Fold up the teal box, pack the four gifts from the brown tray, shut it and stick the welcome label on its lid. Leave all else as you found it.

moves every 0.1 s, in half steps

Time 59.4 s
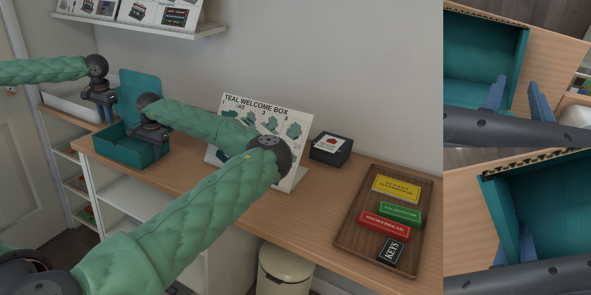C530 R440664506500600500415500552009e527605415 L390640537503600502418501557035e269587490

L447466549511562456500
L449468551513564454500
L453468551513564454500
L457468553513566454500
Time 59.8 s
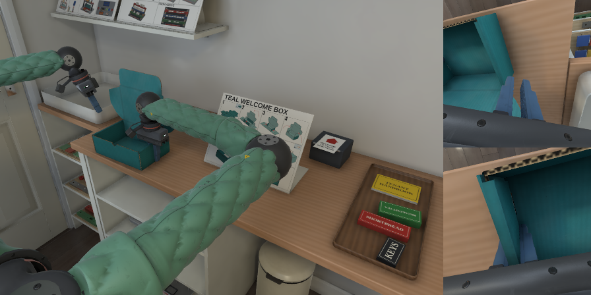C530 R440664506500600500415500552009e528605415 L379633548536593500454517587012e253596481

L471472559513566454500
L491478566513566454500e516522516
L521488564513564454500
L545496557513564454500
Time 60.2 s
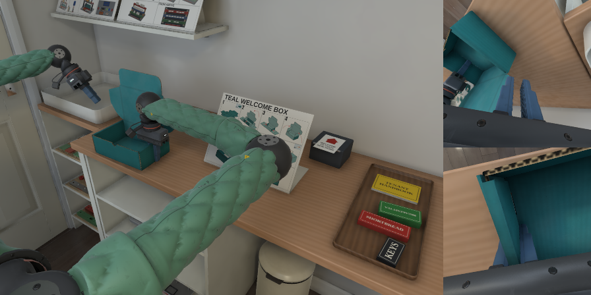C530 R440664506500600500415500552009e528605414 L377629561561578484503517598012e253601482

L561502545513564454500
L569504531513562456500
L570506505509546466500e583528553
L566506479506528478500
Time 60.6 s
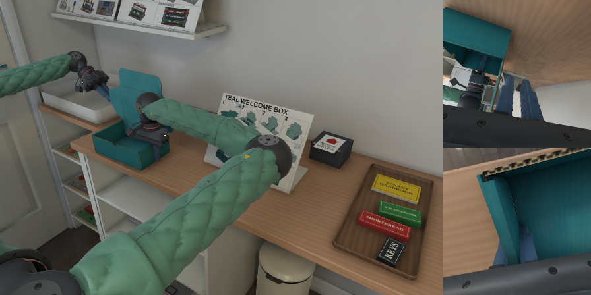C530 R440664506500600500415500552009e528605415 L390631568571560462546503589012e268608493

L529500456504512490500
L491496446502504498519
L477490450
L491492458500500500531
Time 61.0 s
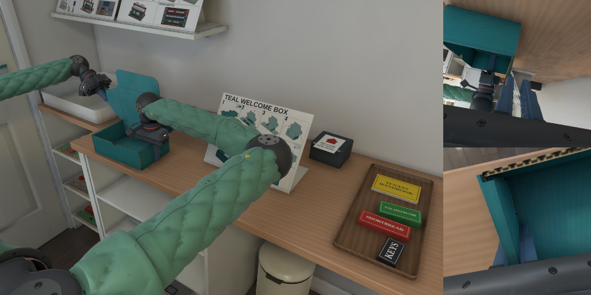C530 R439664506500600500415500552009e528605415 L392631559571557459551499586020e265609491

L511496464e498498498
L527496464500500500506
L537496463
L541496467
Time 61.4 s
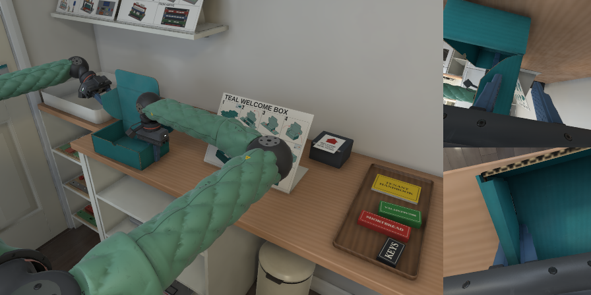C530 R439664506499600501415499552009e528606414 L395630552571557459551499586047e263608489

L542498471
L542498475500500500487
L544498481
L544498487500500500473e530498518
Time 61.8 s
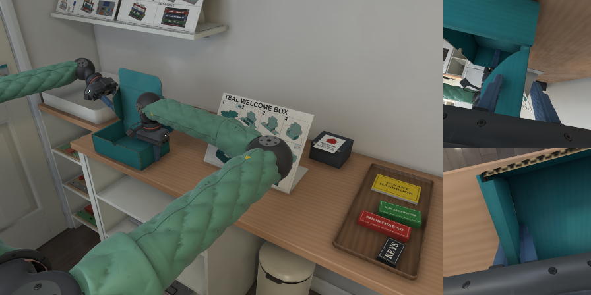C530 R440664506499600500415499552009e528606414 L403631547571557458551499586035e266609491

L540498493
L536498497500498500491
L530500502
L522498504500500500488
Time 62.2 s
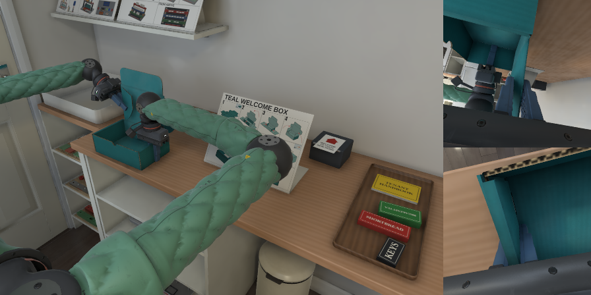C530 R440664506500600500415500553009e528605414 L410631547571557458551500586012e270608494

hold
R500506496 L506496498
L504498496
hold
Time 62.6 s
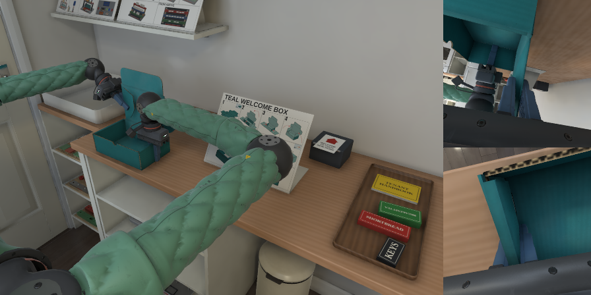C530 R440664506500600500415499553009e528605414 L411631547569557456553500585007e272608495

hold
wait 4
E492499
E468498
E435496
